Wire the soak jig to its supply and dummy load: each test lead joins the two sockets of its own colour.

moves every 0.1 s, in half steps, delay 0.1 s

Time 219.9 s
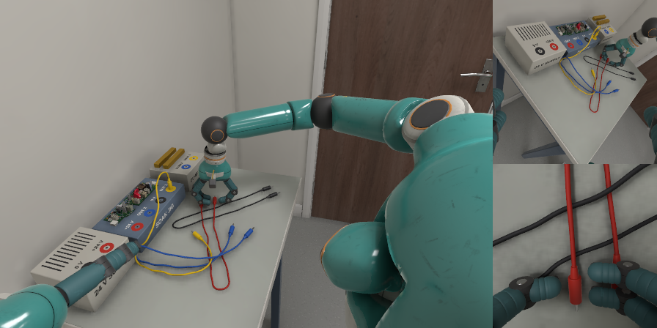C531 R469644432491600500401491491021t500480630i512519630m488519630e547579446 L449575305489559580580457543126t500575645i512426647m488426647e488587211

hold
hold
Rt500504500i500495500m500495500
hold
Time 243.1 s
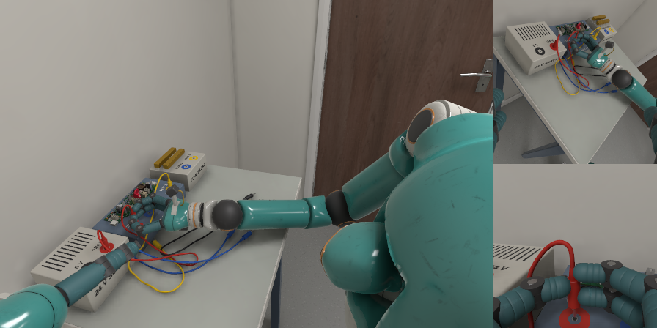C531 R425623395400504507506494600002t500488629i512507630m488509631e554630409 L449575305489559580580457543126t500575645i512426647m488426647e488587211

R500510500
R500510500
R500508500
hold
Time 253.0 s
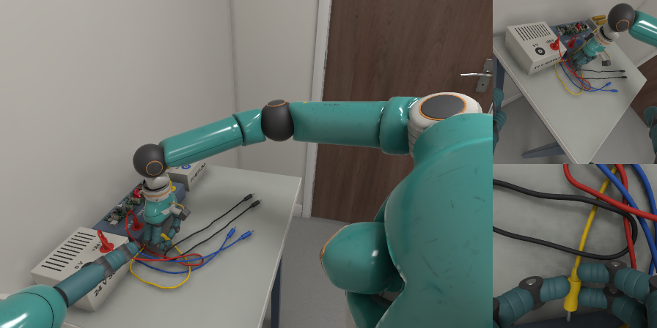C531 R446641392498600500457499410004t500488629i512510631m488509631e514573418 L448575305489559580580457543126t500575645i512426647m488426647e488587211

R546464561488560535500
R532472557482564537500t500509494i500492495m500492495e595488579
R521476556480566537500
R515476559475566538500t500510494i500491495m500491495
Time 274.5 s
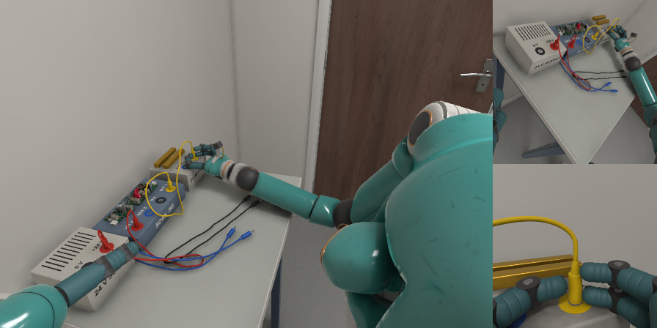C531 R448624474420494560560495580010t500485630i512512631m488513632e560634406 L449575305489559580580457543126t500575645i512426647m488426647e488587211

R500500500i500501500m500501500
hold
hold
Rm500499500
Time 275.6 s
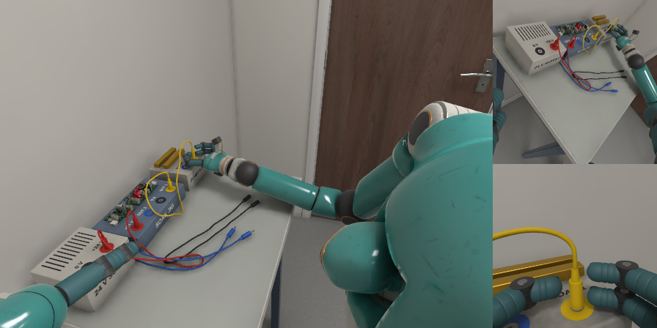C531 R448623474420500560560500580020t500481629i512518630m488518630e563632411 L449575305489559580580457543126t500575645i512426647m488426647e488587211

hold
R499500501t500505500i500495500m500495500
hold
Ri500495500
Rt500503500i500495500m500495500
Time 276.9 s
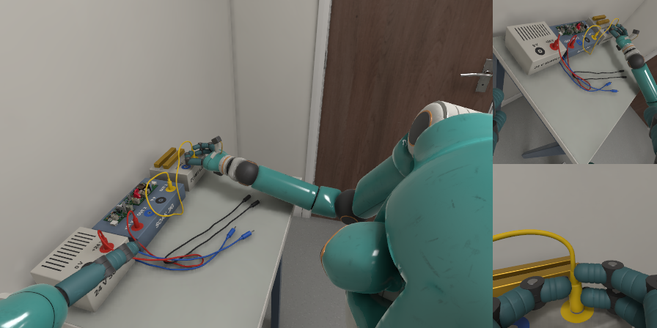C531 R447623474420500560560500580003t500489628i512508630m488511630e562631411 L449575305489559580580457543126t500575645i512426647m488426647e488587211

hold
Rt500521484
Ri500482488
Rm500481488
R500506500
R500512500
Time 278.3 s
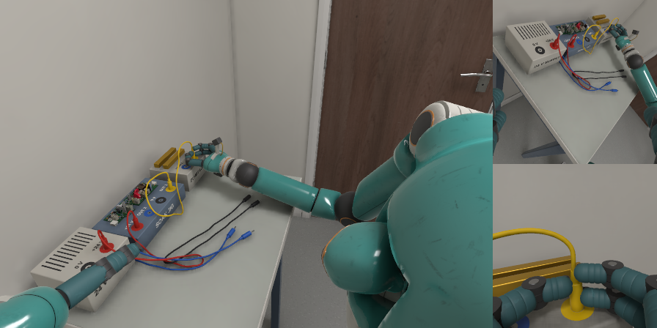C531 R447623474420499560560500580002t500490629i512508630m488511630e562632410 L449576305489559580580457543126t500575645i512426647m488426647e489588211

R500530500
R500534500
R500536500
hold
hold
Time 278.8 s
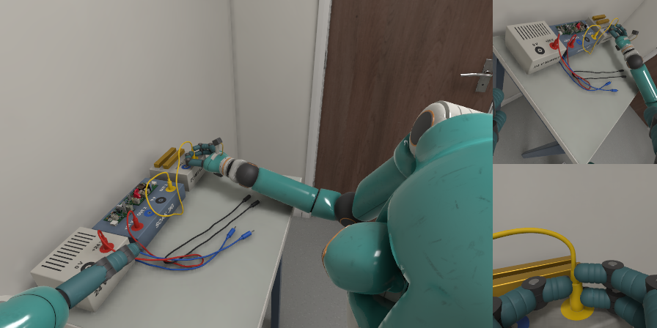C531 R447623474420498560560500580002t500490629i512508630m488511630e561632409 L449575305489559580580457543126t500575645i512426647m488426647e488588211

R500522500
R500510500
R500506500
R500504500
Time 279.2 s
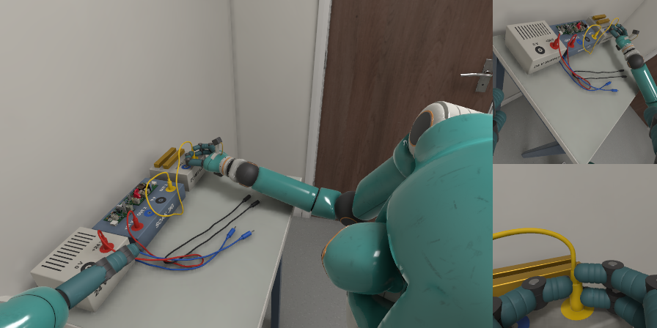C531 R448623474420499560560500580002t500490629i512508630m488511630e562632411 L449576305489559580580457543126t500575645i512426647m488426647e488588211

hold
R500504500500500500500
hold
hold
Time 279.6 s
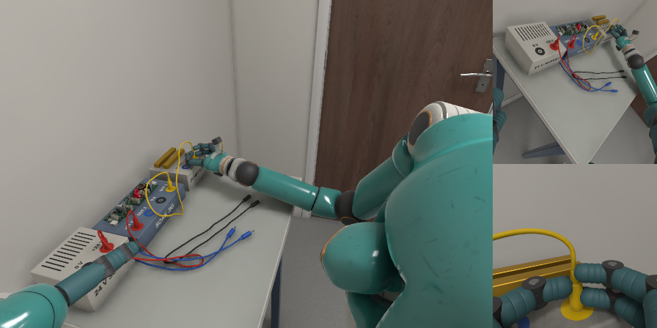C531 R448623474420500560560500580002t500490629i512508630m488511630e562632411 L449575305489559580580457543126t500575645i512426647m488426647e488587211

R500502500
R500500500
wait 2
R500502500t500519485i500483489m500482489
R500504500t500509493i500494495m500492495
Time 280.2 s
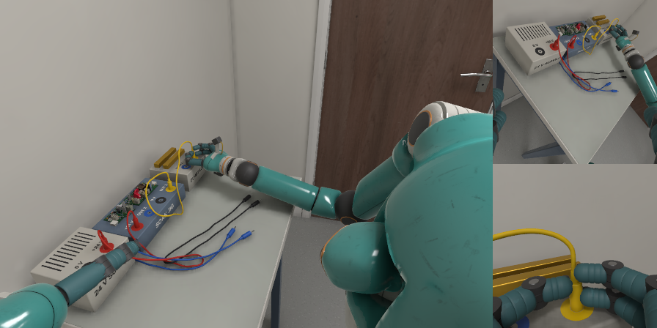C531 R448623474420500560560500580002t500490629i512508630m488511630e562632411 L449575305489559580580457543126t500575645i512426647m488426647e488587211

R500506500t500495500i500507499m500504499
Rt500490502i500511501m500508501
R501506499t500489502i500512501m500509500
R507502493t500492501i500508502m500507501
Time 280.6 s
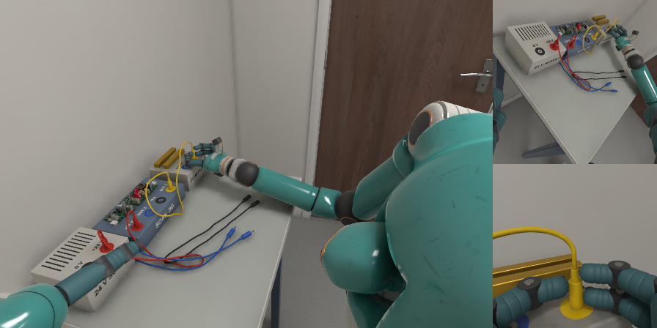C531 R448623474420500560560500580014t500484630i512514630m488516630e562632410 L449575305489559580580457543126t500575645i512426647m488426647e488587211

R525496480t500498499i500503500m500502500
R545494463e553516493
R567496440e575524481
R581498422e587528465
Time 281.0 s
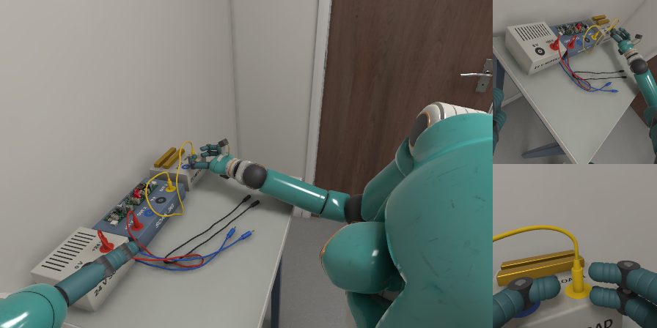C531 R455622468420500560560500580022t500479629i512519630m488519630e568634409 L448575305489559580580457543126t500575645i512426647m488426647e488587211

R577500409500498497500
R568498405502496493500
R553498412506488476500
R538500420508476458500
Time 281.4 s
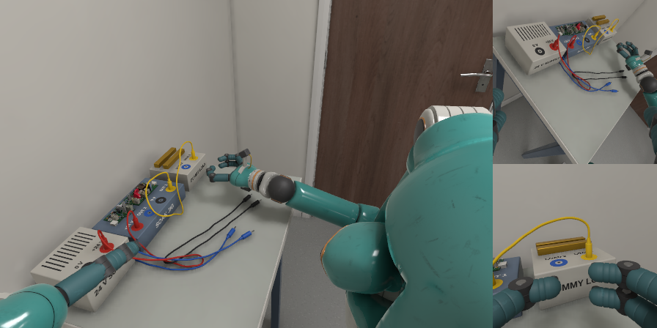C531 R471622448419504558558497581022t500480629i512519630m488519630e587639401 L449575305489559580580457543126t500575645i512426647m488426647e488587211

R528502432507468445500e543428626
R520506442505466442500e513414631
R517504447500468443500e488412615
R517504450496468445500
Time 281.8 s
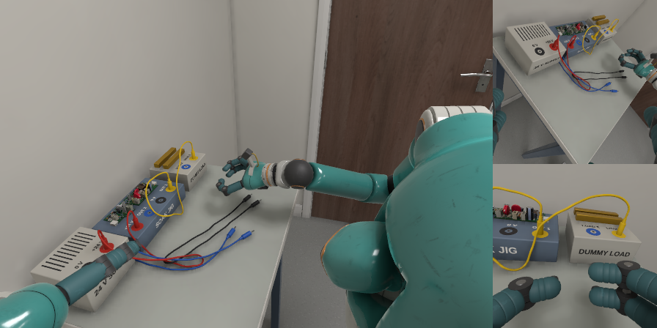C531 R476623434415534540533476591022t500480629i512519630m488519630e596627423 L449575305489559580580457543126t500575645i512426647m488426647e488587211

R517500453492468446500
R521500454489468446500
R522500456490468447500
R524500455491466449500
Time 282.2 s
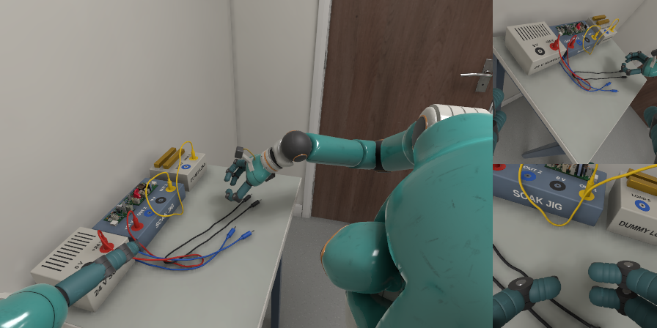C531 R481624423428567518500474597022t500480629i512519630m488519630e588610440 L449575305489559580580457543126t500575645i512426647m488426647e488587211

R525502456496464447500
R526502458499462448500
R525502459501460448500
R525504459504460448500e419458505
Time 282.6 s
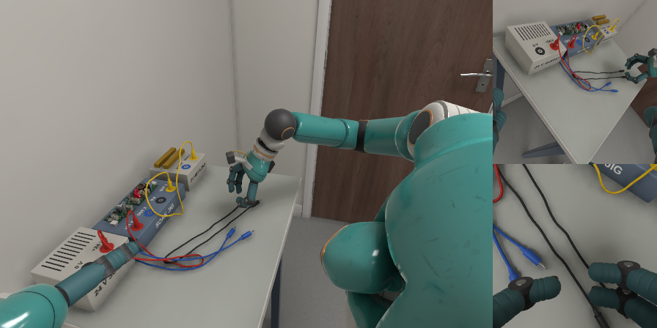C531 R486625414452588502470481594022t500480629i512519630m488519630e575598447 L449575305489559580580457543126t500575645i512426647m488426647e488587211

R526506460508460449500e419446505
R526510463510464451500e422438503
R523516469506474462500e444452497
R521520476503484476500e468472497
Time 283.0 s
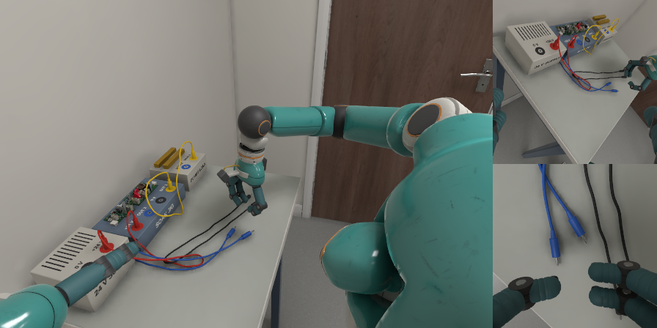C531 R493627404492600500437496578022t500480629i512519630m488519630e558587448 L448575305489559580580457543126t500575645i512426647m488426647e488587211

R514516485e487490498
R504508496499498496500
hold
hold
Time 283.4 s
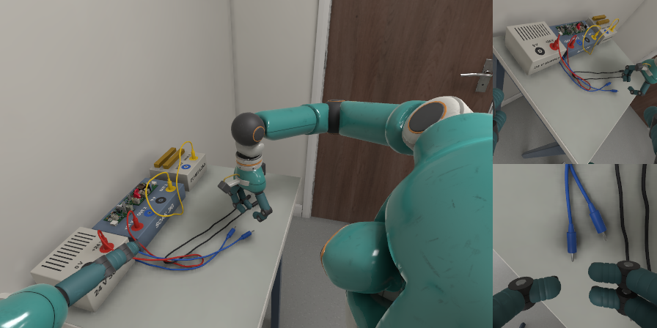C531 R496629402500600500433500574022t500480629i512519630m488519630e554583447 L449575305489559580580457543126t500575645i512426647m488426647e488587211

R492512488504502504500
R484524479508502509500
R483532475515502514500
R484534476520502517500
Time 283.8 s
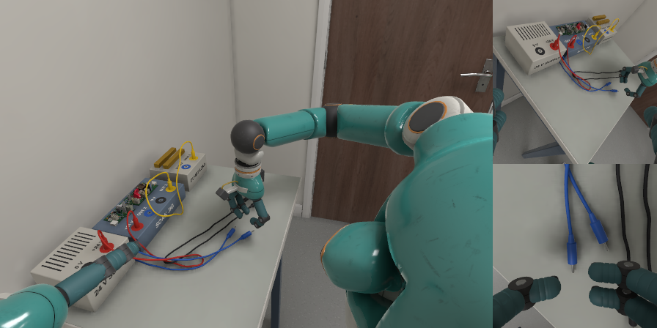C531 R494632399497600503434496575022t500480629i512519630m488519630e552585446 L449575305489559580580457543126t500575645i512426647m488426647e488587211

R488538481515500514500
R491542487508500509500
R493538495504500504500
R496526501
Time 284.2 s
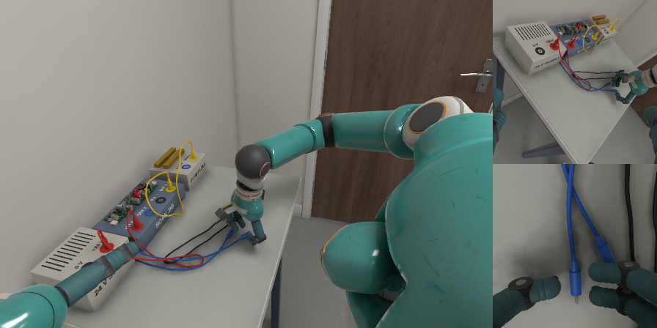C531 R491641395488598514435482574022t500480629i512519630m488519630e549590442 L449575305489559580580457543126t500575645i512426647m488426647e488587211

R498516504
R499512501
hold
Rt500500501
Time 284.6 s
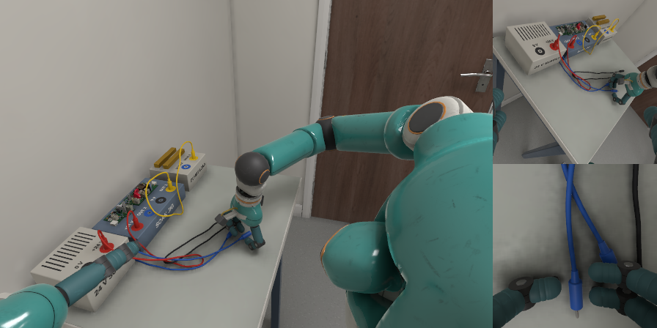C531 R491644396487598514435481574022t500480629i512519630m488519630e549592442 L449575305489559580580457543126t500575645i512426647m488426647e488587211

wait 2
Rt500504501i500496500m500495500
R501502501
Rt500504501i500496500m500495500
Rt500503500i500496500m500495500
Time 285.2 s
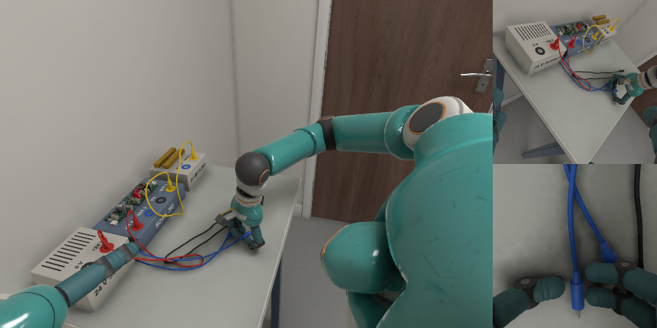C531 R491644395487598514435481574015t500484629i512516630m488515630e549592442 L449575305489559580580457543126t500575645i512426647m488426647e488587211

Rt500503500i500496500m500495500
Rt500503500i500496500m500495500
Rt500503500i500496500m500501500
Rt500498500i500496500
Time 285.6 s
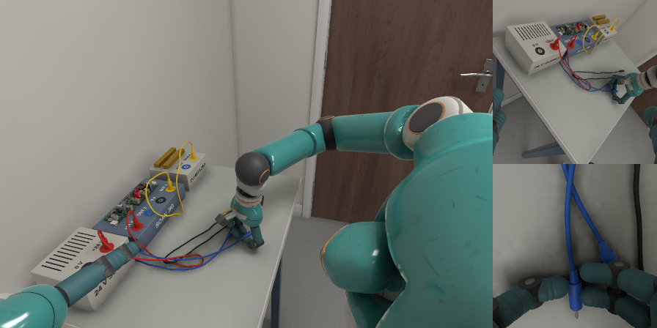C531 R491644396487598514435481574007t500487629i512512630m488511631e549592442 L449575305489559580580457543126t500575645i512426647m488426647e488587211

Rt500498500i500496500
Ri500496500
Ri500495500
Rt500503499i500499499m500497499
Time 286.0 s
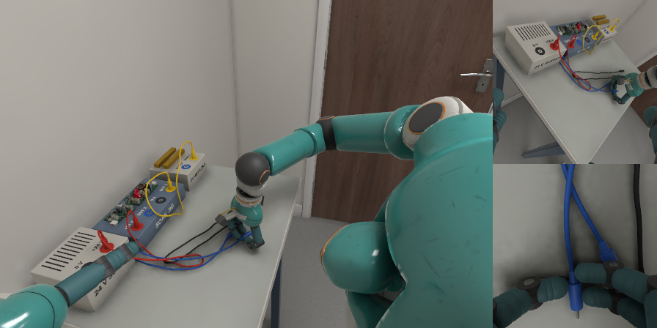C531 R491645396487598514435481574007t500486629i512508630m488513631e549592442 L449575305489559580580457543126t500575645i512426647m488426647e488587211

hold
Rt500504499i500500499
Ri500498499
hold
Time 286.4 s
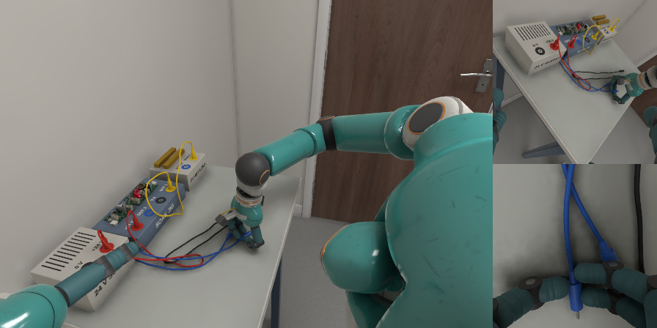C531 R491645396487598514435481574005t500487629i512508630m488512630e549593442 L449575305489559580580457543126t500575645i512426647m488426647e488587211

hold
Rm500497499
hold
hold
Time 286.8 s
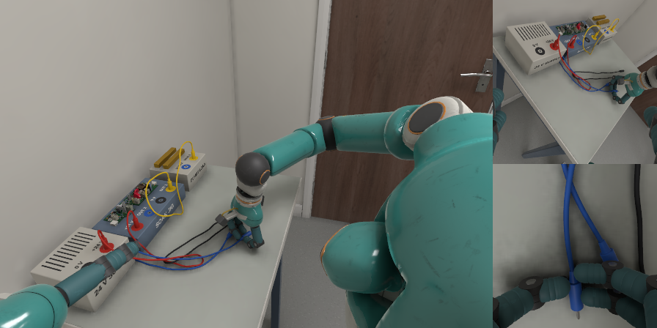C531 R491645396487598514435481574005t500487629i512508630m488512630e549592442 L449575305489559580580457543126t500575645i512426647m488426647e488587211

hold
hold
R495474512500502506500
R486448529495506512500
R475444550487514530500
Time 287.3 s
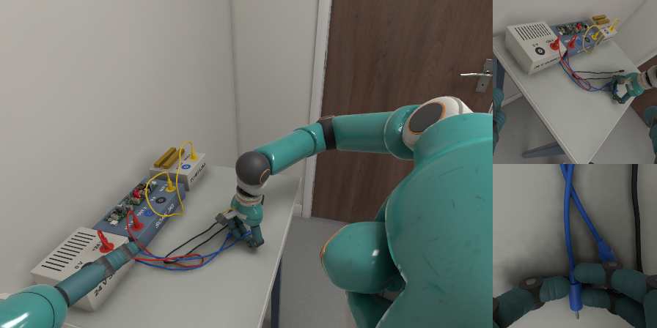C531 R490643397486598514436480574005t500487629i512508630m488512630e550591443 L448575305489559580580457543126t500575645i512426647m488426647e488587211

R467456568480522547500t500504499i500497499m500497499
R459462577480528556500t500504498m500496498
R454464581480530558500t500505498i500496498
R450468579481530560500t500506497i500495497m500495498
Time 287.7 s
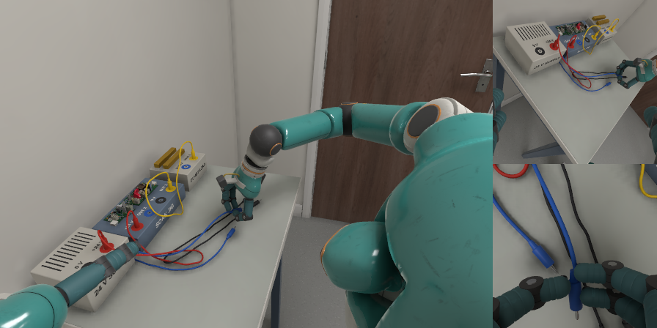C531 R483632410458591507456473585004t500488629i512508631m488511630e567585450 L449575305489559580580457543126t500575645i512426647m488426647e488587211

R449470581484530560500i500494497
R445472582485530559500e557534492
R445472579487532557500t500507496i500493496m500494497e537560478
R443474575488534559500e519592461
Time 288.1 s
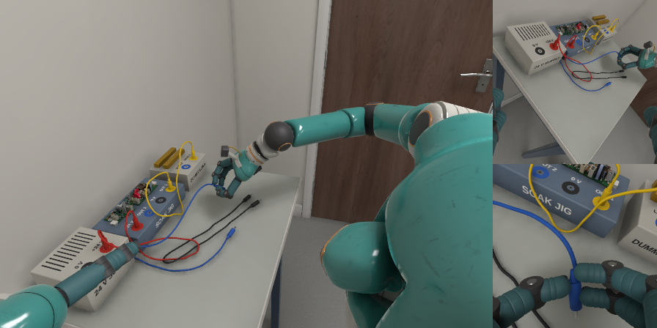C531 R472625426429569509484472595004t500488629i512508631m488511630e583588451 L449575305489559580580457543126t500575645i512426647m488426647e488587211

R444474572488536559500t500509495i500492496m500493497
R445480568488538556500
R445478565487540555500
R444482564490542555500t500510494i500491495m500492496
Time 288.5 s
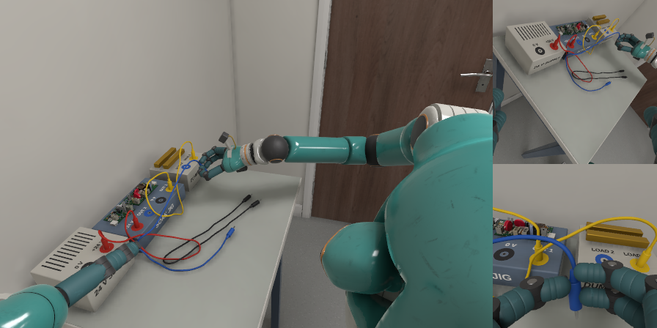C531 R460618443410536525519482596004t500488629i512507631m488511630e584610440 L449575305489559580580457543126t500575645i512426647m488426647e488587211

R443488559490540552500
R448502544494526535500t500511493i500490494m500491495
R456510532498514518500e438522446
R474508516t500512492m500490495e466504477
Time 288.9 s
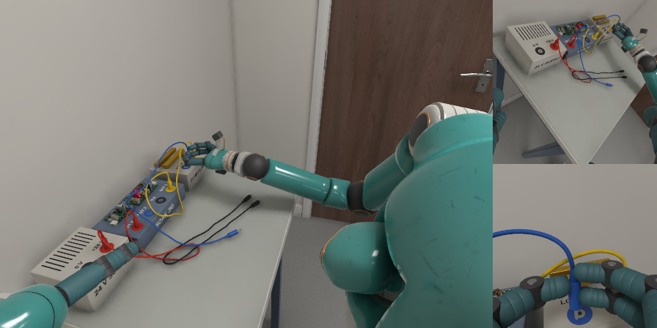C531 R449614457413505548548502587003t500488630i512507631m488510631e569630417 L449575305489559580580457543126t500575645i512426647m488426647e488587211

R490504504
Rt500513491i500489493m500490494
hold
Rt500514491i500488493m500489494
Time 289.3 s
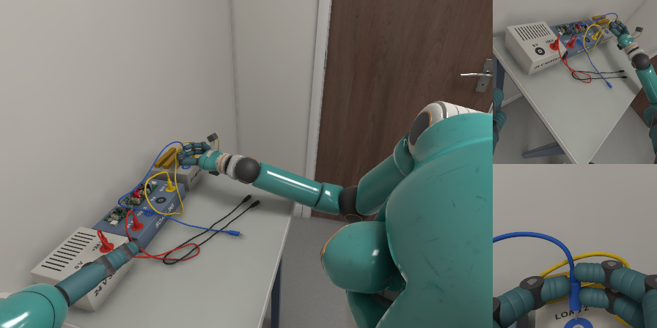C531 R444616461414501552552505586003t500488630i512507631m488510631e565631414 L449575305489559580580457543126t500575645i512426647m488426647e488587211

hold
R499498499t500515490i500487492m500488493
hold
Rt500516488i500486491m500487492
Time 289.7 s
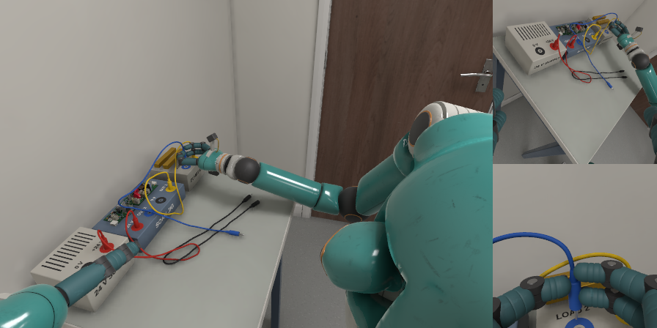C531 R444615461414501552552505585003t500488630i512507631m488510631e565631414 L449575305489559580580457543126t500575645i512426647m488426647e488587211

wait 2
R500502500501500501500t500518488i500485491m500486492
R500506500506500500500
R500512500507500502500t500518487i500484490m500485491
R501512501507498502500t500519486i500484489m500484491
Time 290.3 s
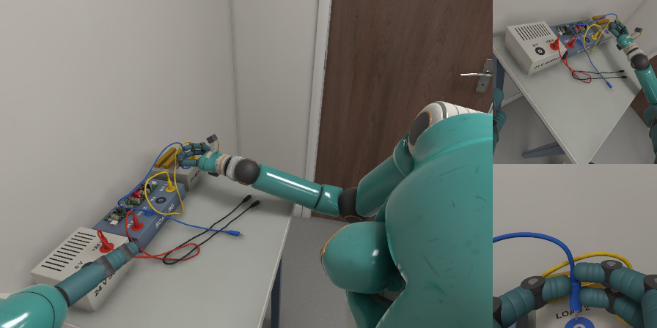C531 R444616461414499552552502586003t500489630i512507631m488510631e564631413 L449575305489559580580457543126t500575645i512426647m488426647e488587211

R500514500
R500512500503500500500t500520485i500483488m500483490
R500510500
R500508500
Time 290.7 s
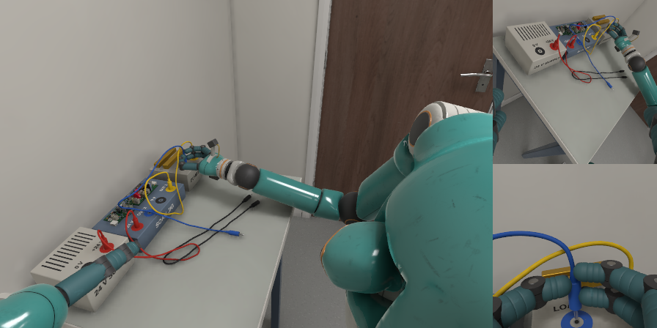C531 R444619460414497551551500586002t500489630i512507631m488510631e564633410 L449575305489559580580457543126t500575645i512426647m488426647e488587211

R501510501t500521483i500482487m500482489
R501508501
R500506500
Rt500522482i500481486m500481488
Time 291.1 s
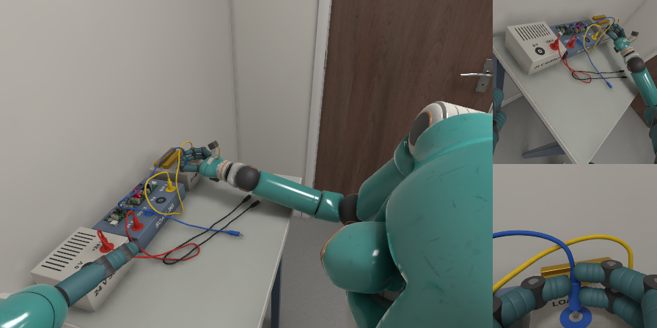C531 R444620461414497551551500586002t500489630i512507631m488510631e564633409 L449575305489559580580457543126t500575645i512426647m488426647e488587211

hold
hold
R500510500t500523481i500480486m500480487
R500518500
R500526500
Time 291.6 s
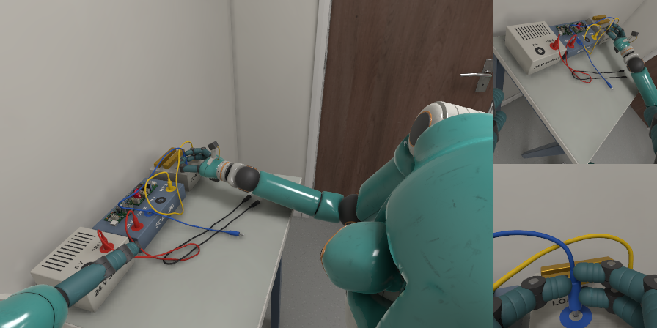C531 R444620461414497551551500586002t500489630i512507631m488510631e564633408 L449575305489559580580457543126t500575645i512426647m488426647e488587211

R500526500
R499530501t500524480i500479485
R500532503
hold
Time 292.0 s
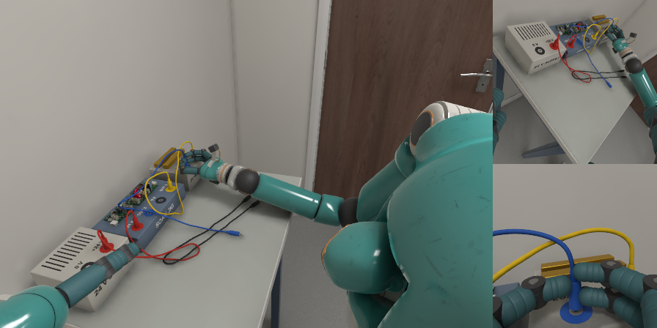C531 R444622460414496551551500586002t500489630i512507632m488510631e563634406 L449575305489559580580457543126t500575645i512426647m488426647e489587211

hold
hold
R500512503
R500504503
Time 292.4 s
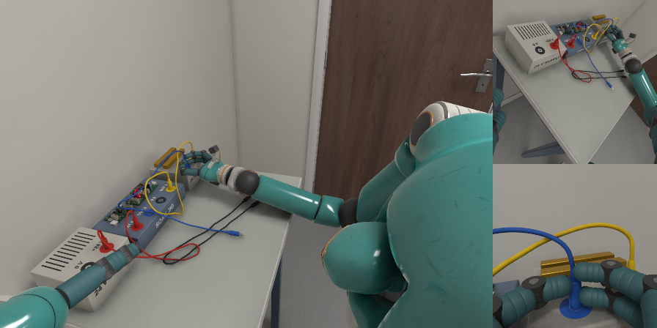C531 R444623460414496551551500586002t500489630i512507632m488510631e563634406 L449575305489559580580457543126t500575645i512426647m488426647e488588211

R500500503
R499498501
hold
hold
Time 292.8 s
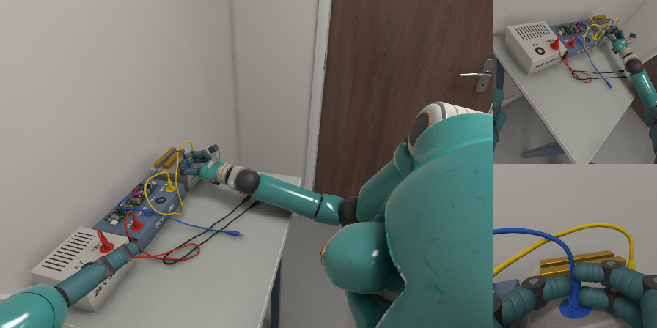C531 R444623460414498551551500586002t500489630i512507632m488510631e564634407 L449575305489559580580457543126t500575645i512426647m488426647e488587211

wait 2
R499500501
Rt500517486i500486489m500486490
Rt500503496i500500496m500498497
R500500500t500492499i500511499m500508500
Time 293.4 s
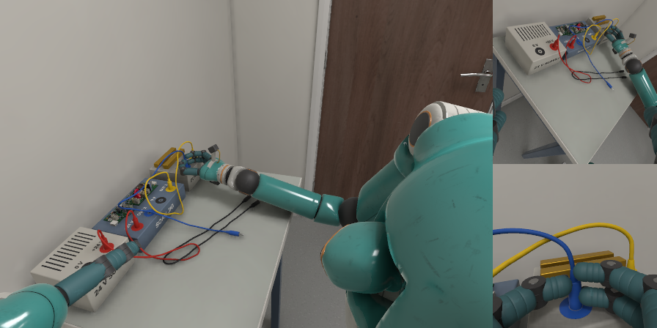C531 R444623460414497551551500586002t500489630i512507632m488510631e564634407 L449575305489559580580457543126t500575645i512426647m488426647e488587211

R501502499t500490500i500513499m500509500
R507500496t500490500i500512500m500510500
R528492489t500495500i500505500m500504500e532504509
R548482481499498499500t500499500e558502523
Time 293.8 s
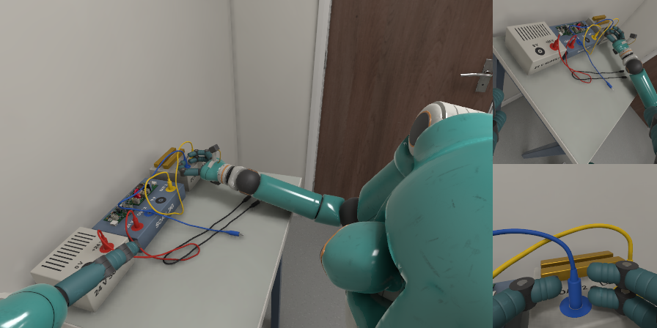C531 R445622460414497551551500586022t500479629i512519630m488519630e564634407 L448575305489559580580457543126t500575645i512426647m488426647e488587211

R563478471495488491500e586482563
R569480460490478480500e602450602
R561488451486470469500t500501500e595412624
R551496443484468461500e572384629
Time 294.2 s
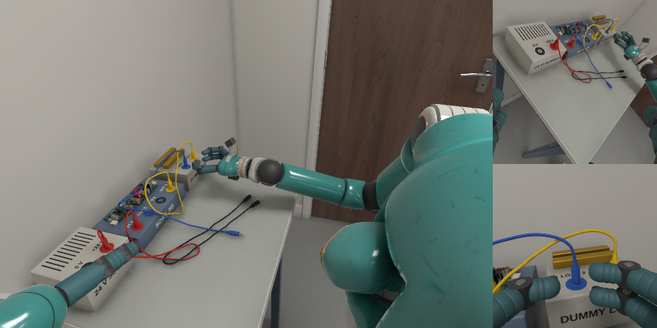C531 R457618454410505544544501590023t500479630i512519630m488519630e582630419 L449575305489559580580457543126t500575645i512426647m488426647e488587211

R547504436484472452500
R546510429486478448500
R545506425485488447500
R542508424485496444500e458424543
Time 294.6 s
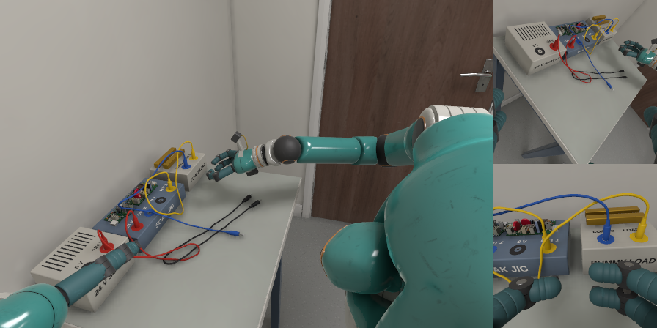C531 R469619438412543522525500597022t500480629i512519630m488519630e592606442 L449575305489559580580457543126t500575645i512426647m488426647e488587211

R538510426486500443500e436442530
R535508428486502443500e418462517
R532510431485504444500e408478505
R529506436486504445500
